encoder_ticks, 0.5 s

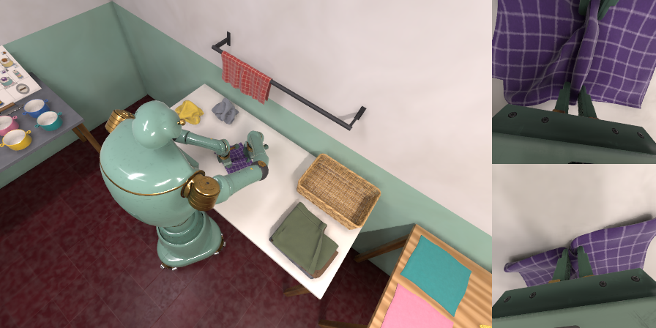R joints 69 15 -92 57 107 -85 -83, 510 -108 15, -13 9 -99, -51 -86 -1, 14. L joints 42 4 -71 85 63 -105 71, 400 -45 15, 15 -8 -99, -51 -86 0, 16. Torso joints 368. Base. Camera -155 -552 1288, 43 29 -86, 64 -77 6
2836,2223,1005,2697,3260,1085,1102,14,2531,2093,1244,3011,2762,856,2856,16,368,0,0,2048

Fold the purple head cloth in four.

2842,2233,1007,2715,3271,1072,1114,10,2533,2096,1249,3028,2775,836,2869,13,368,0,0,2048
